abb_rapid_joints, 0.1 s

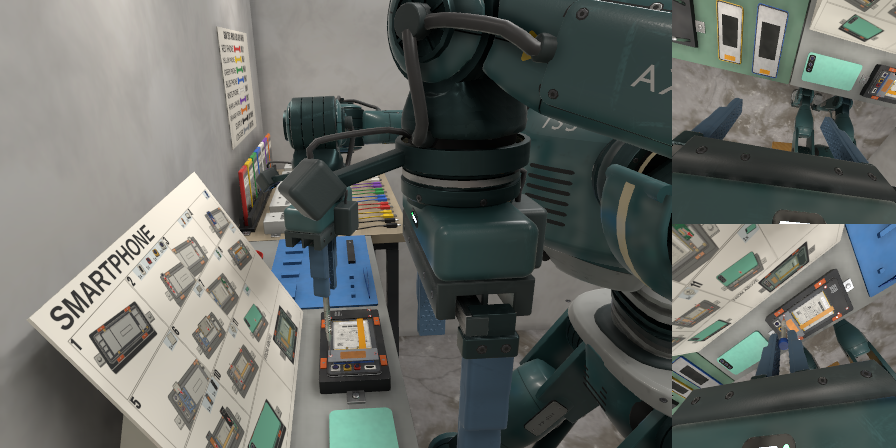R joints 90 12 -80 100 -89 100 -70, 390 19 963, 0 0 -100, -38 -93 0, 13. L joints 141 78 -113 129 115 -105 51, 300 315 1051, 0 0 -100, 0 -100 0, 110. Torso joints 343. Base. Camera 368 562 1248, 1 -94 -35, -100 1 -5
T_ROB_R: MoveAbsJ [89.6,12.2,-80.0,99.5,-88.8,99.8,-70.4], vmax, fine, tool0;
T_ROB_R: g_MoveTo 12.7;
T_ROB_L: MoveAbsJ [140.9,78.4,-113.3,128.7,114.6,-104.7,51.4], vmax, fine, tool0;
T_ROB_L: g_MoveTo 110.0;
Set_torso [342.9];
Set_base [0.0,0.0,0.0];

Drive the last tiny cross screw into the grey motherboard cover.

T_ROB_R: MoveAbsJ [89.7,12.2,-79.9,99.2,-88.6,99.9,-70.7], vmax, fine, tool0;
T_ROB_R: g_MoveTo 0.2;
